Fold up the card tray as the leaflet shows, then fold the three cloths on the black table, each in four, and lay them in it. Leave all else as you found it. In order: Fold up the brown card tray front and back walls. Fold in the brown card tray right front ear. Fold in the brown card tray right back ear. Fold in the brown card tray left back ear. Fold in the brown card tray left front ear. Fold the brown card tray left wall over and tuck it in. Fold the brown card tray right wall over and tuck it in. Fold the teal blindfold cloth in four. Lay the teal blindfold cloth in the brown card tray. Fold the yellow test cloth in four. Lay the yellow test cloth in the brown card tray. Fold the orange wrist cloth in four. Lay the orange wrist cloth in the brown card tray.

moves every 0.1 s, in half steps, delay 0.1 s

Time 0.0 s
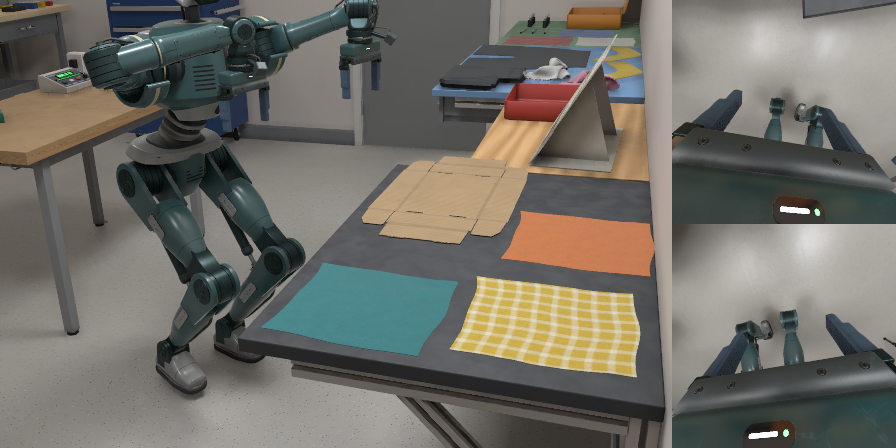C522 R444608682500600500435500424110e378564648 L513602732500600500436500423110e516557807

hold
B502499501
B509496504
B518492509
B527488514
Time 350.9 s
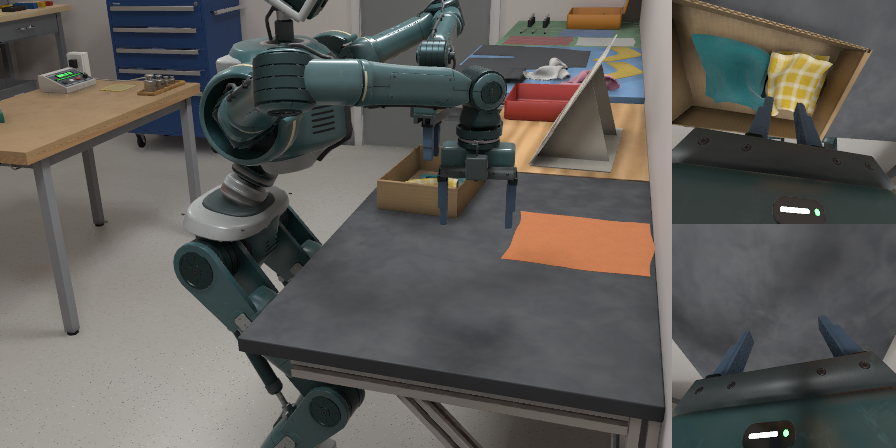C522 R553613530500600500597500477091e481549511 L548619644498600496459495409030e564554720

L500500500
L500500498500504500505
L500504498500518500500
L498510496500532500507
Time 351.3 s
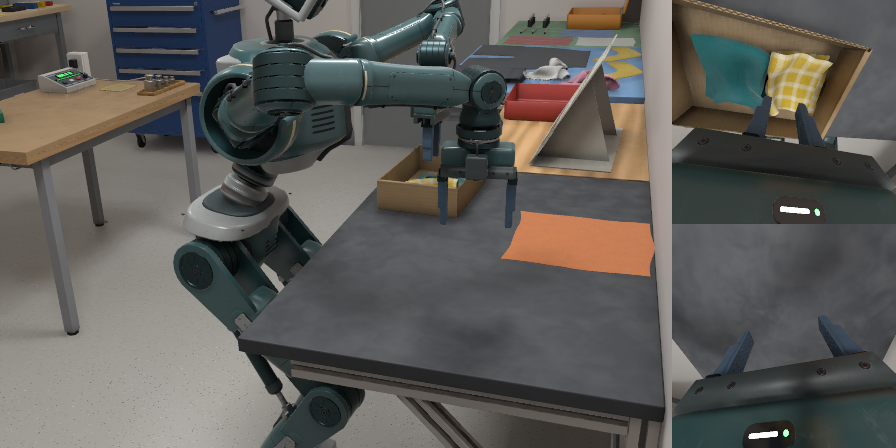C522 R553613530500600500597500477091e481549511 L548619644498600495457495410035e564554720

L498512496500538498500
L498512496500538498505e506502490
L496510496500540498500e504496488
L496510496500540498505e506504490
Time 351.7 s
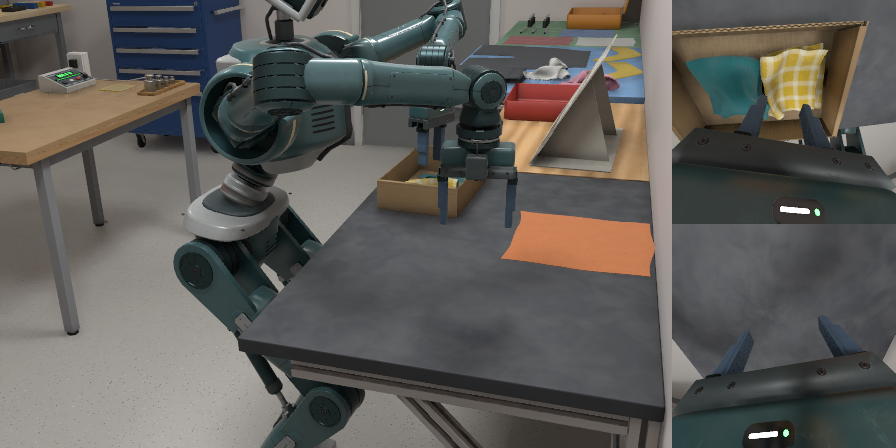C522 R553613530500600500597500477091e481549511 L548622643497600496434495425046e566556718

L496512496502540498500e508506488
L498512496502540498506
L498512496500540500500
L498510496500538500505
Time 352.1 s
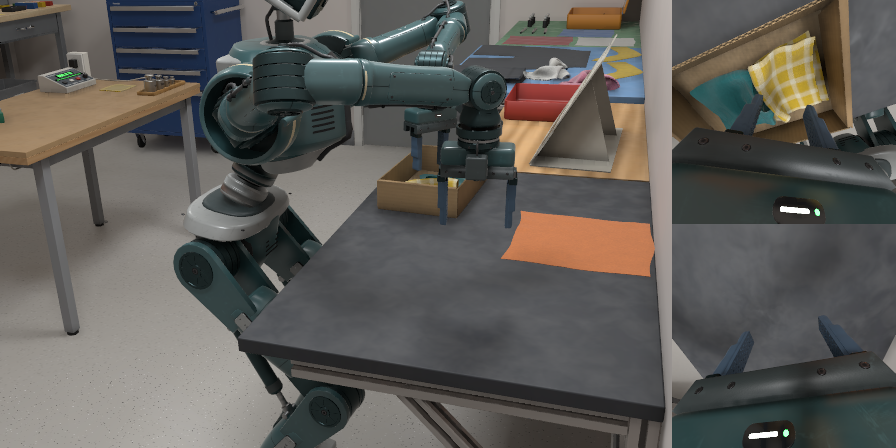C522 R553613530500600500597500477091e481549511 L547624642498600498415497448057e567556715

L498510496500538498500
L496512496500540498505
L496512496500540498500
L498512496500538498506
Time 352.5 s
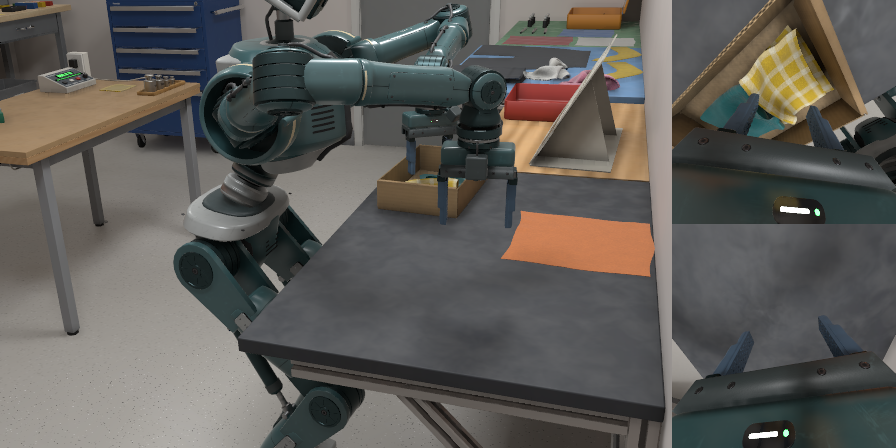C522 R553613530500600500597500477091e481549511 L546627641498600499403498475067e568558714

L498512496500538498500e504500490
L496510498500540498505
L496510496500540498500
L498512496502540500506
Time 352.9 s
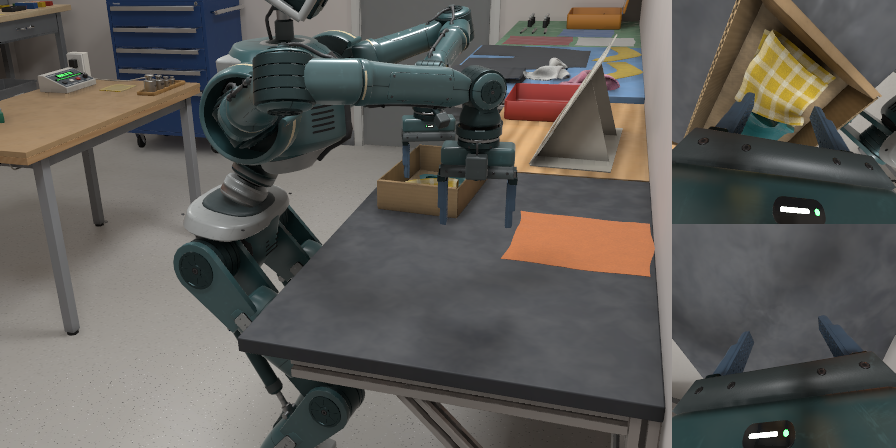C522 R553613530500600500597500477091e481549511 L546629641499600499400499504078e569559712

L498512496502538500500
L498514496500538498500
L498530498500534498500
L498546500500530500500
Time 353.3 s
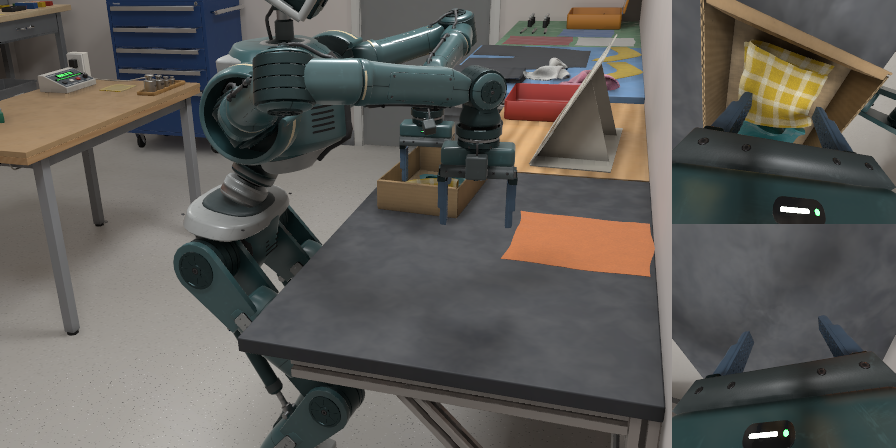C522 R553613530500600500597500477091e481549511 L546632640500600500405500532084e571561709

L502540508500518500500
L506522514
L508508518
L510506520
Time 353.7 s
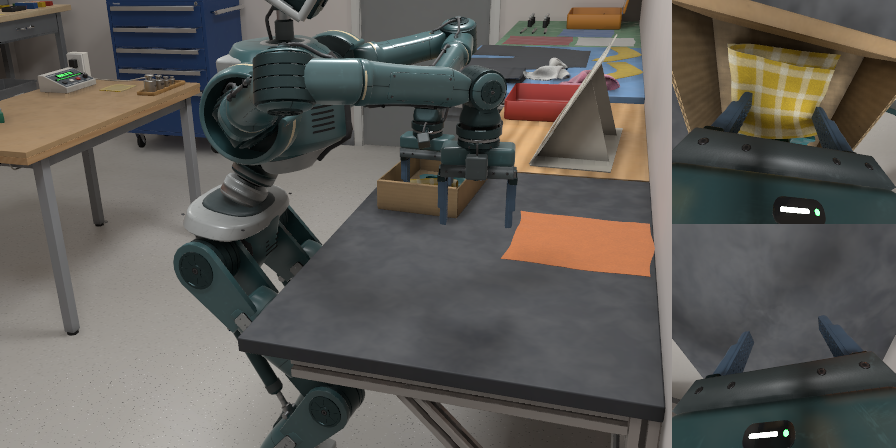C522 R553613530500600500597500477091e481549511 L546639642500600500409500542084e571565710

L510504522
L508504522e490498528
L508506518e492498522
L506506512
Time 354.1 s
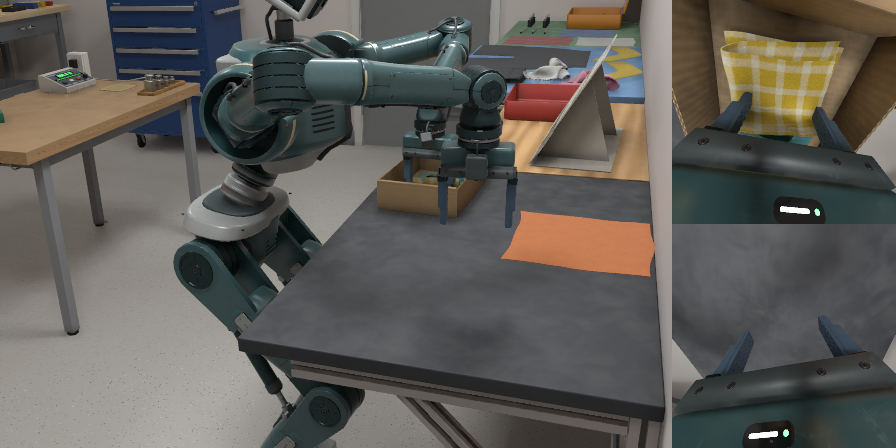C522 R553613530500600500597500477091e481549511 L548640646500600500409500542084e569566715

L504506508
L502500504
L502484504
L504466506500500500490
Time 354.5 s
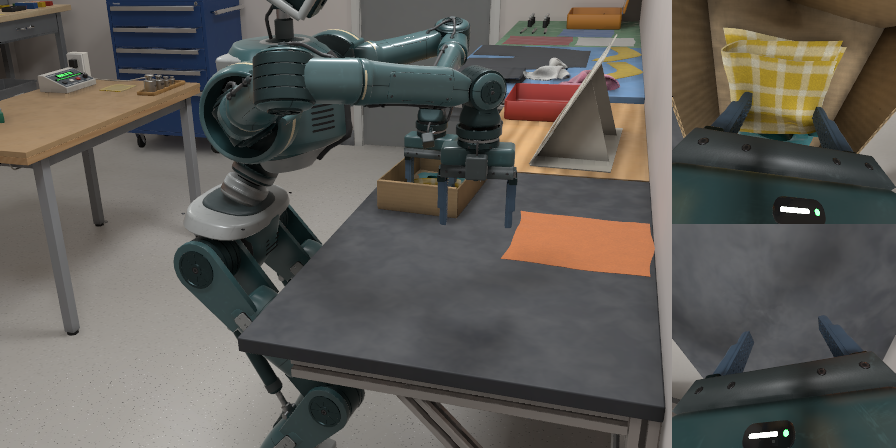C522 R553613530500600500597500477091e481549511 L549640648500600500409500542084e569566717

L508454516500500500490
L514456528500500500469
L520474540
L522496544500500500474
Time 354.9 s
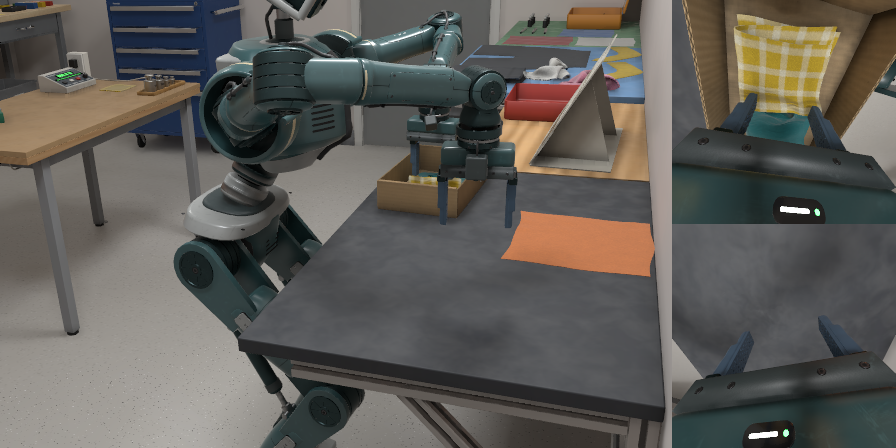C522 R553613530500600500597500477091e481549511 L551632652500600500409500542068e565563723

L516522534
L508538516
L502540500
L496530492
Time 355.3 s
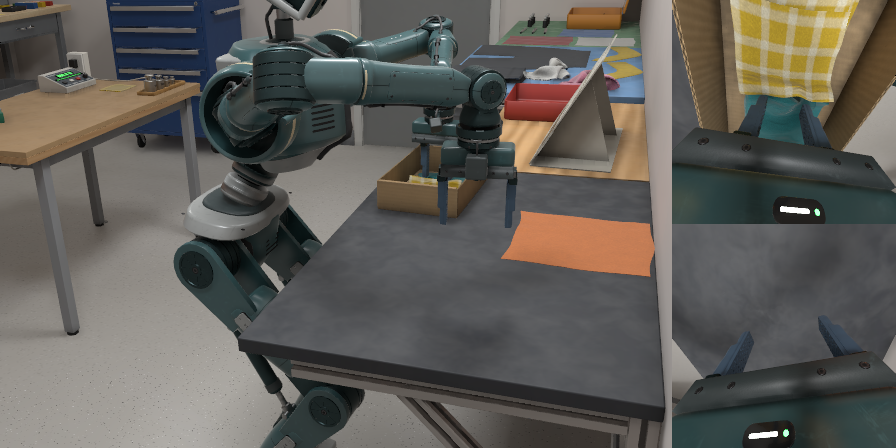C522 R553613530500600500597500477091e481549511 L554637658500600500409500542046e560567731

L494522490e512500482
L496514490
L498508494
L498500498
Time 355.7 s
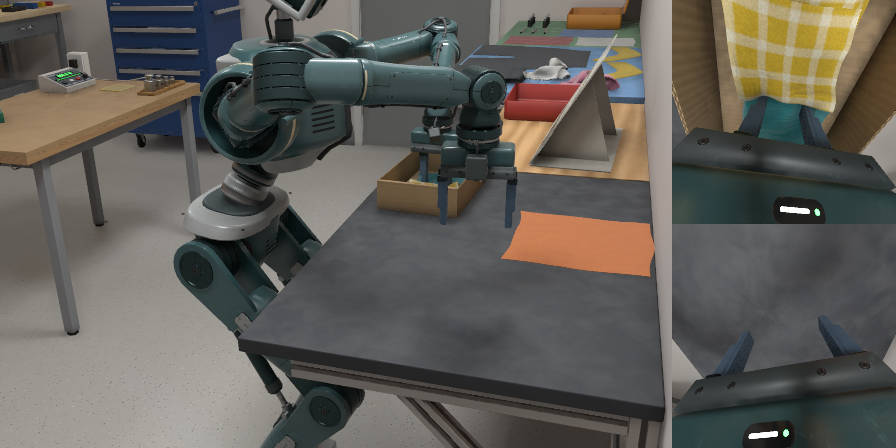C522 R553613530500600500597500477091e481549511 L553641656500600500409500542046e563568728

L500476500
L500448498500500500509
L502424490
L504412478500500500518
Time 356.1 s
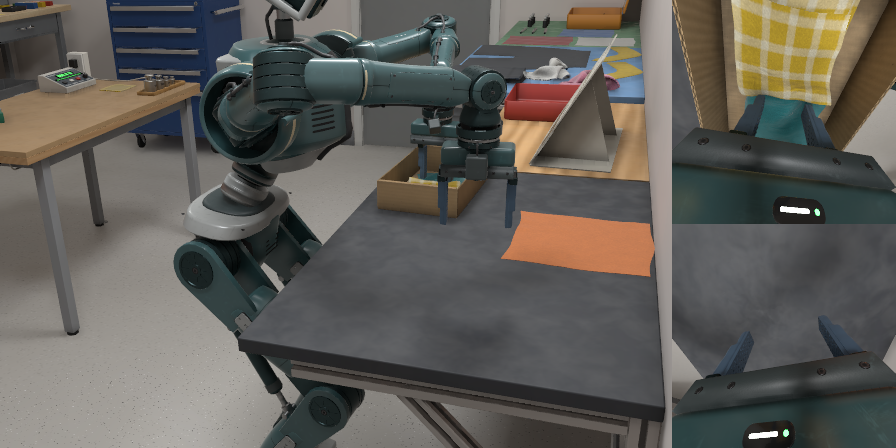C522 R553613530500600500597500477091e481549511 L553633655500600500409500541055e562566729

L516416464
L526430460e510458464
L520460472
hold
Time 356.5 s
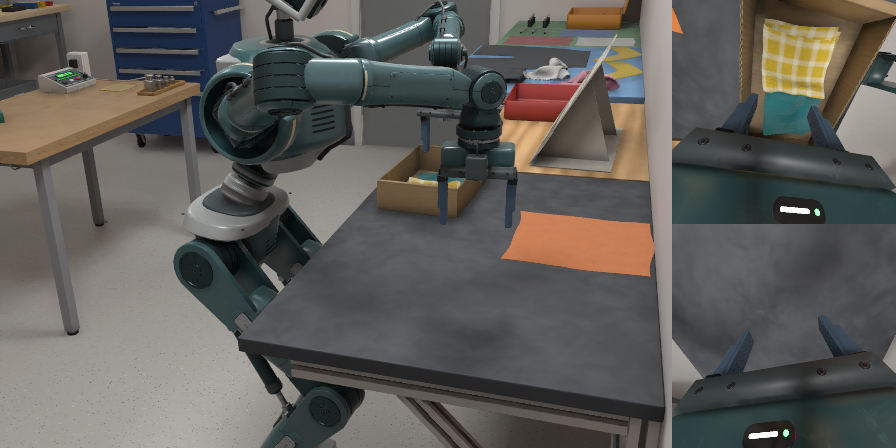C522 R553613530500600500597500477091e481549511 L557617648500600500409500541070e563558724

L502498500
hold
R504502502 L504500496500500500505
R524506512500502500500 L528502476
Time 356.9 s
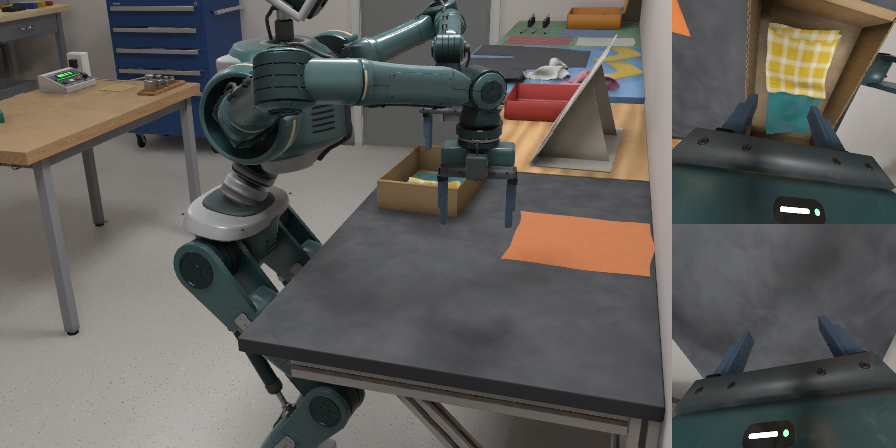C522 R553613530500600500597500477091e481549511 L557616648500600500409500541070e563556723

R546512524500504500500 L556504455500498500506
R558516529500504500500 L569504445
R560516531500504500500 L569504443500498500505
R558514531500504500500 L567502443e519496442
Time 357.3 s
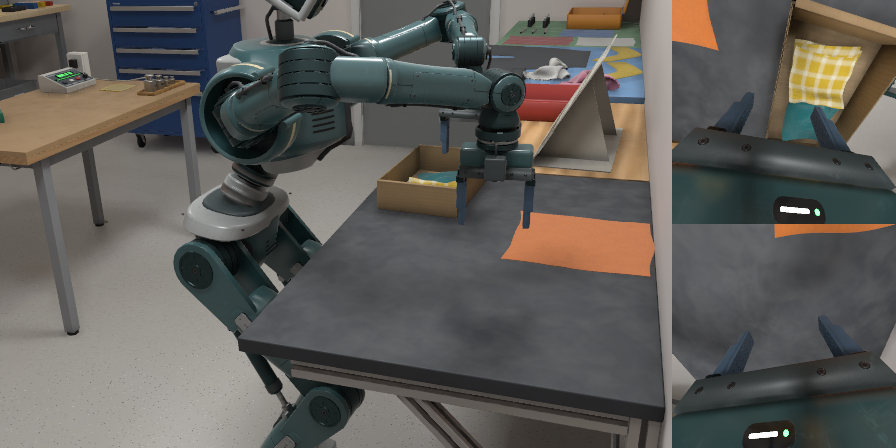C522 R562616535500600500597500474091e489549514 L568617639500600500409500541084e567557715

R558514531500504500500 L569504443500498498500e517496440
R558514531502504500500 L573508441e517504438
R560514531502506500500 L577514441500498500503e517512434
R558514531 L579516439e515514430
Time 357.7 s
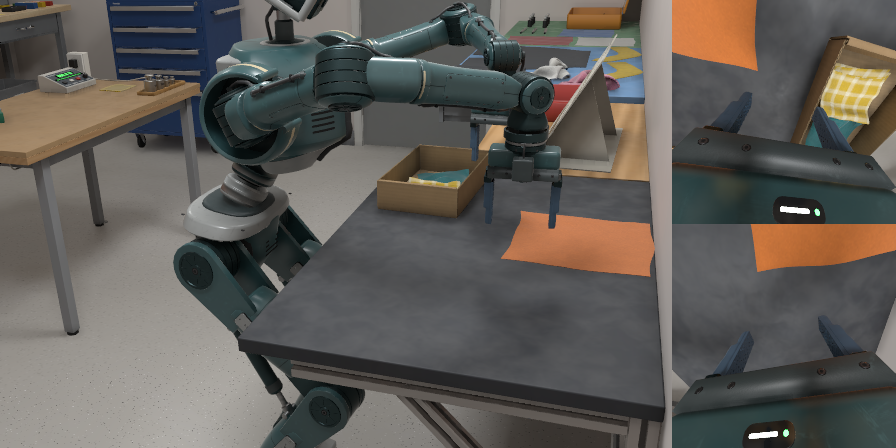C522 R575618541499600500596501471091e502551522 L583618626500600500408500540088e571557702

R556514529500504498500 L577516439498498498500e513518426
R550520526500504498500 L577518439498498498500e509520424
R544526522500504500500 L577520441e505524418
R538526520500504500500 L566522451500498498500e501524428
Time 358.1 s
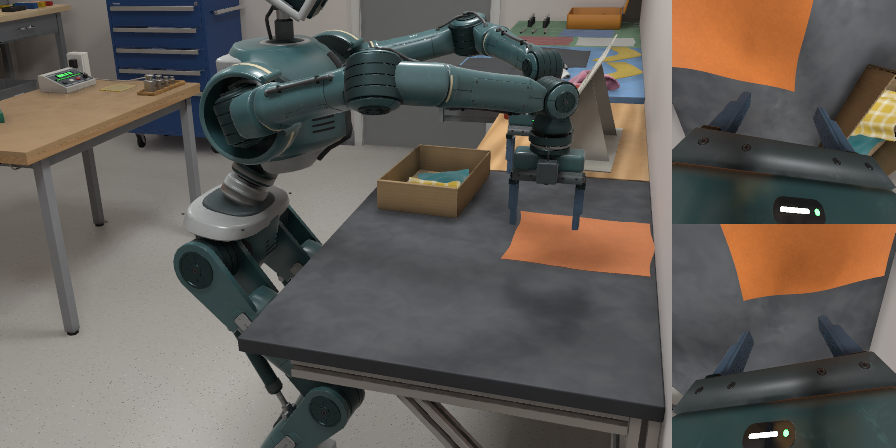C522 R586622547500600500595500468091e513554530 L600621614499600500408499538088e574560687

R536526520 L552526464500498498503e497522442
R538526520500504498500 L548528470
R538526520 L546528472500498500500
R538526520500504500500 L546528470
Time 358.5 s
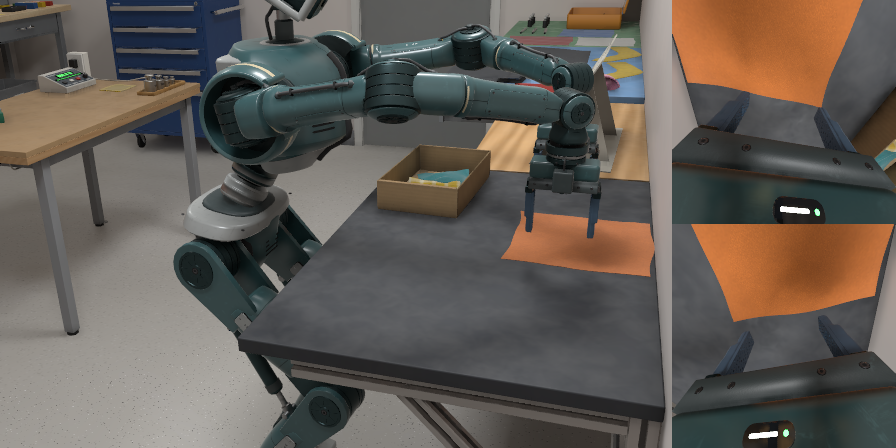C522 R594628551500600500594500465091e521560538 L611627606499600500407499537091e574566672

R534524520500504500500 L542526470
R522516512 L528518482
hold
hold
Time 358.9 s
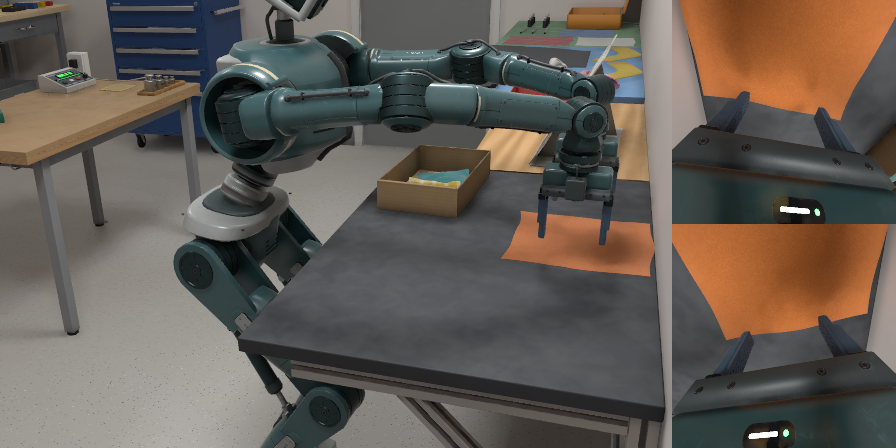C522 R600632554499600501593501464091e526566546 L618631601499600500407499537091e571572659

hold
hold
hold
R502500498
R502498498
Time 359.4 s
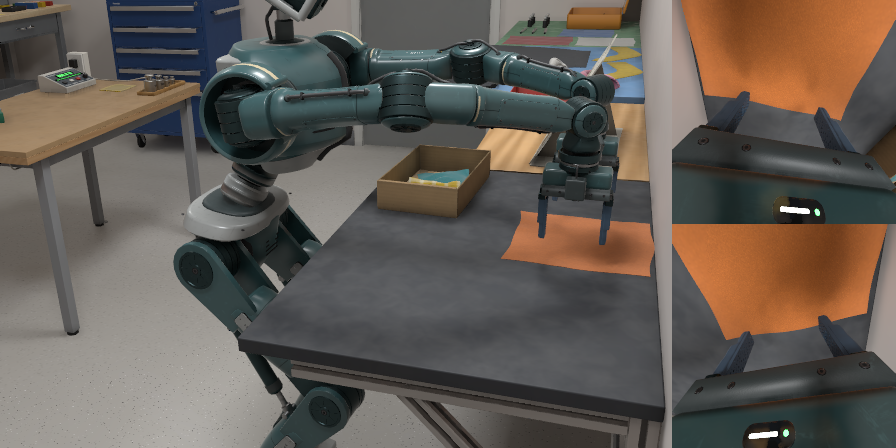C522 R600632554500600500593500464091e526566546 L618631601500600500407500537091e571572659

hold
hold
hold
R508524496 L504524498
R516548494 L510546496
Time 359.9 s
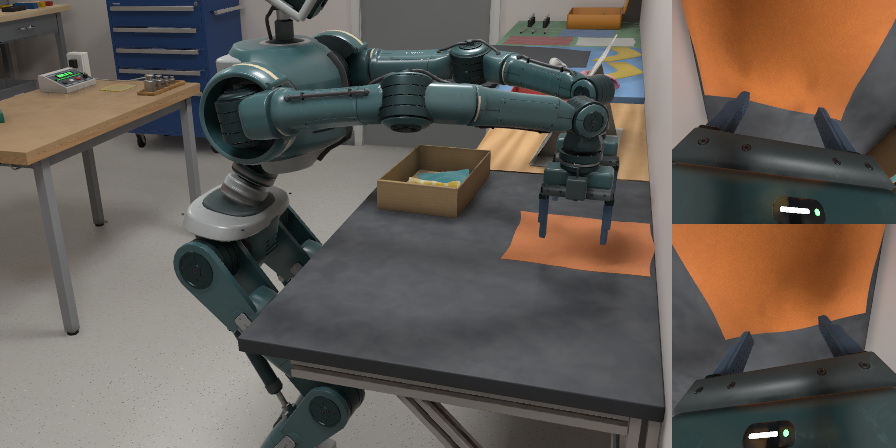C522 R600632554500600500593500464091e526566546 L618631601500600500407500537091e571572659

R512554494 L508552496
R504540498 L502540498
R500526500 L498526500
R500520500 L500518500
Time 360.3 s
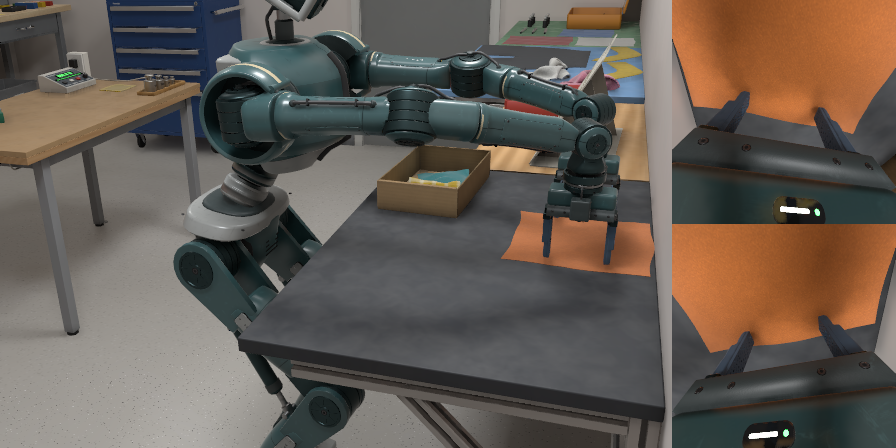C522 R602642553500600500593500464091e529573549 L619641601500600500407499537091e570577657

R500512498 L502514500
R500512498500500500497 L500512500
R500512498 L500512500500500500497
hold
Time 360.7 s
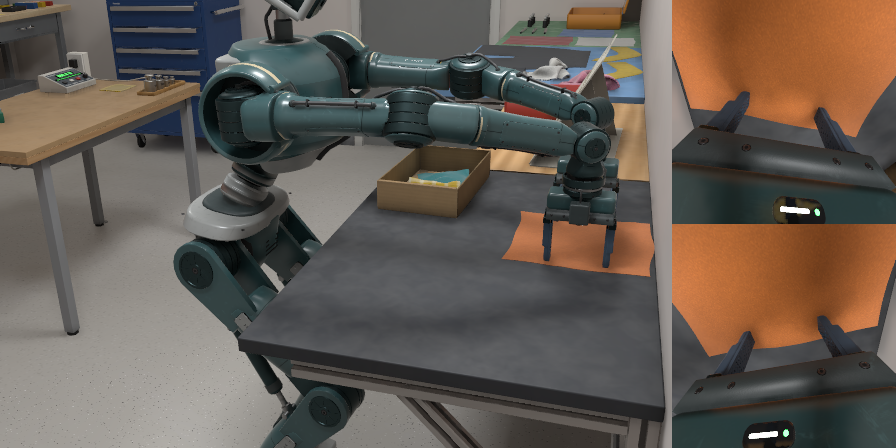C522 R602643553500600500593500464088e529574550 L619642601500600500407501537091e570579657

hold
hold
hold
R500512500500500502495 L502512500500500502495
hold
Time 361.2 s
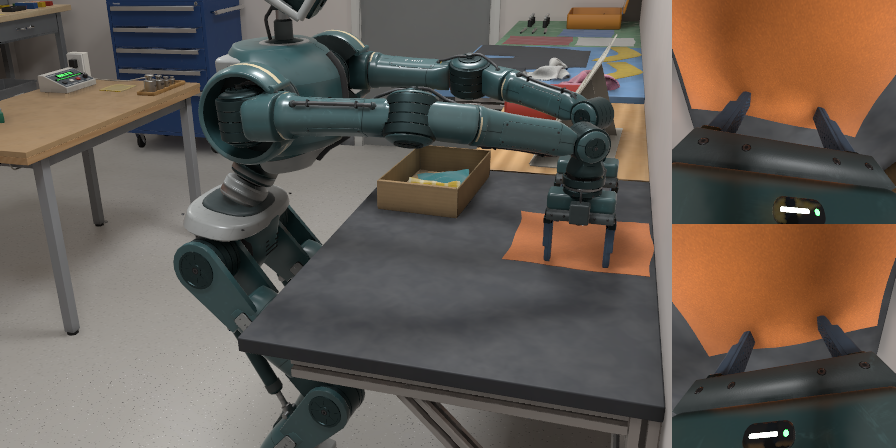C522 R602643553500600500593500464088e529574550 L619642601500600500407500537084e570579657

hold
hold
R498512500500500500493 L500512502500500500494
hold
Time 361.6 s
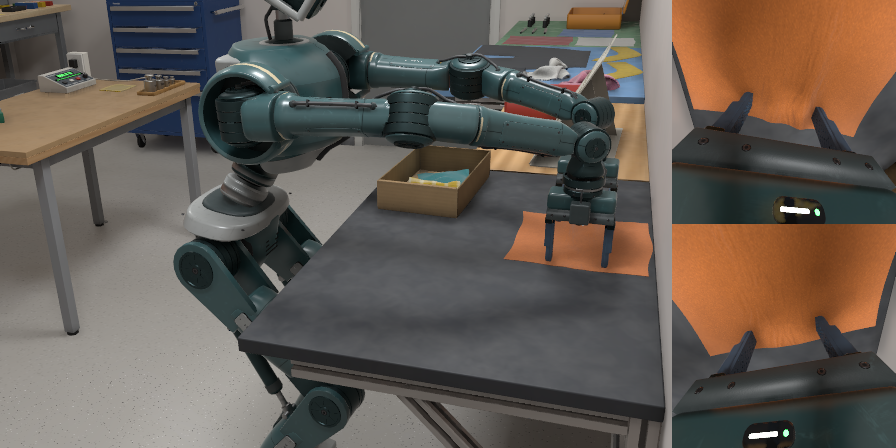C522 R602643553500600500593500464079e529574550 L620642600500600500407501537079e570579656

hold
hold
R500512498500500500494 L500512500502500500494
hold
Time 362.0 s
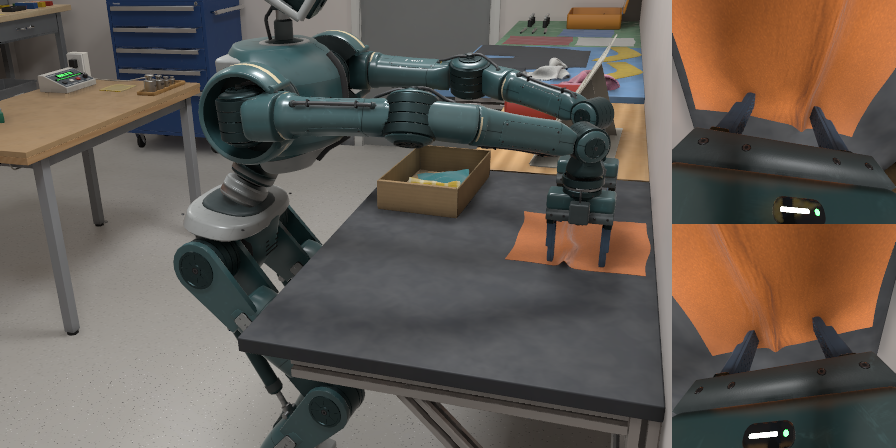C522 R602643553500600500593500464072e529574550 L619642601500600500407500537073e570579657

L500512500500500502500
hold
R500512498500500500494 L500512500500500502493
hold
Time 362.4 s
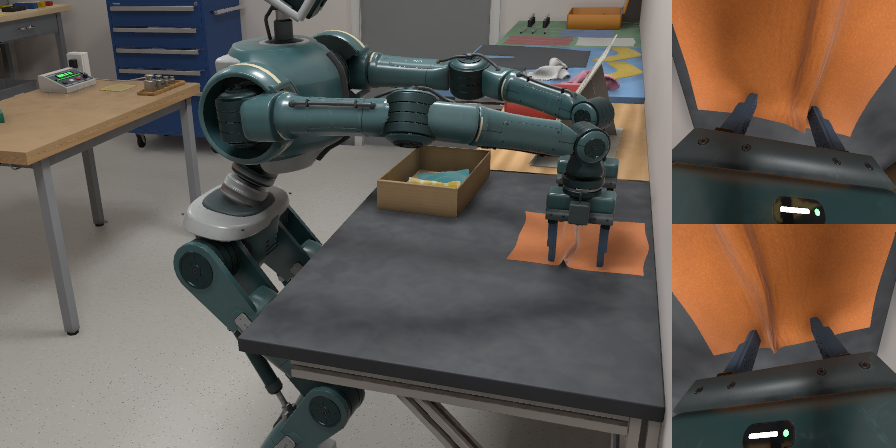C522 R602643553500600500593500464067e529574550 L619642600500600500407500537067e570579657

hold
R502512498
R502512498500500500493 L500512502500500500494
hold
hold
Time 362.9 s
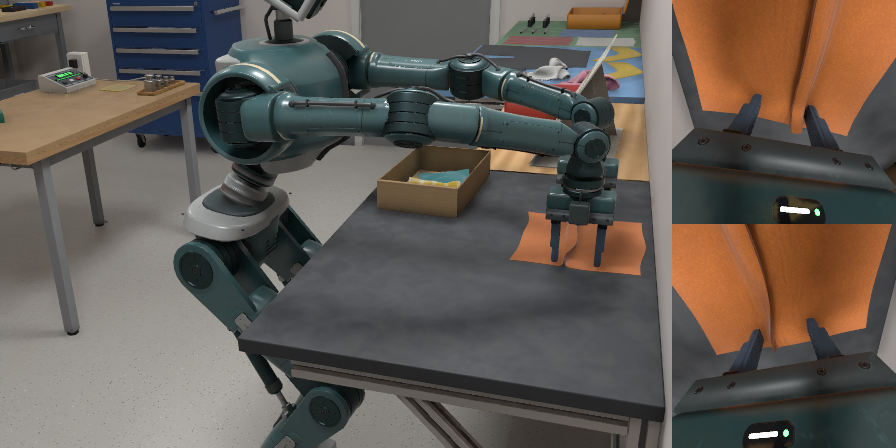C522 R602643553500600500593500464058e529574550 L619642600501600500407501537059e570579657

hold
R500512498500500500494 L502512500500500502494
hold
hold
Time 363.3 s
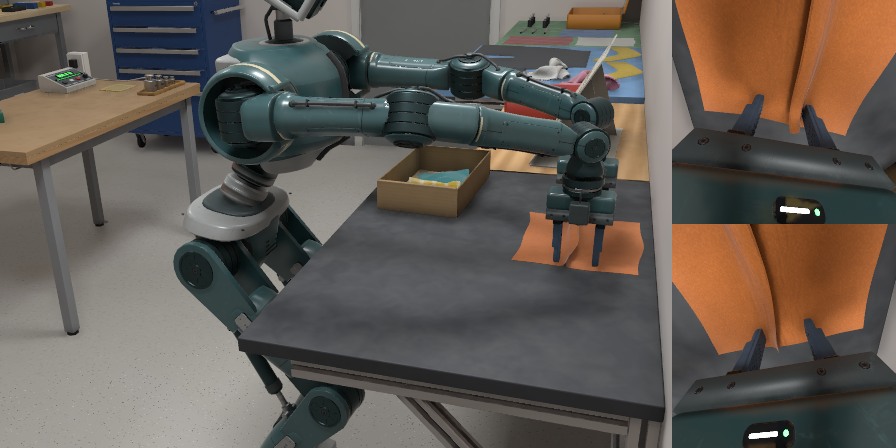C522 R602643553500600500593500464053e529574550 L620642600500600500407500537053e570579657

L500512502
R500512498500500502494 L500512502502500500494
hold
R500512500500500500500
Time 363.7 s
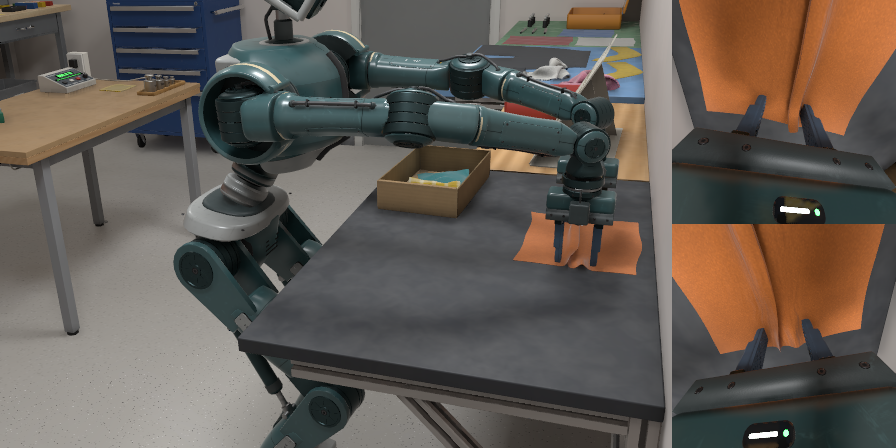C522 R602643553500600500593500464047e529574550 L620642601501600500407501537047e570579657

hold
R500512500500500500494 L500512500500500502494
hold
hold
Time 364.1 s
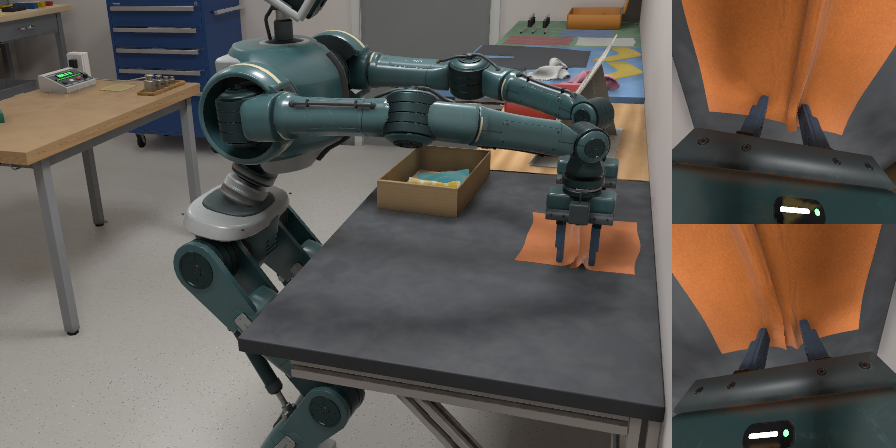C522 R602643553500600500593500464041e529574549 L620642601500600500407500537042e570579656

hold
R502512498500500502493 L500512502500500502493
hold
hold
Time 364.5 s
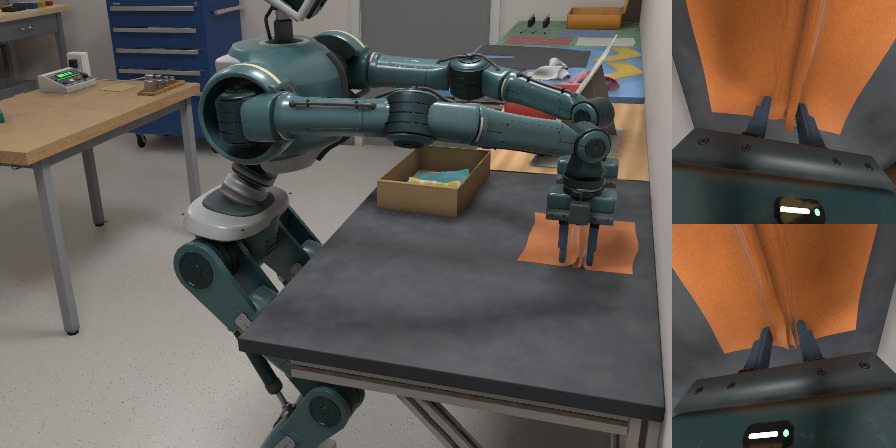C522 R602643553500600500593500464034e529574550 L620642600500600500407500537035e570579657

hold
R500512498500500500495 L500512500500500500494
hold
hold
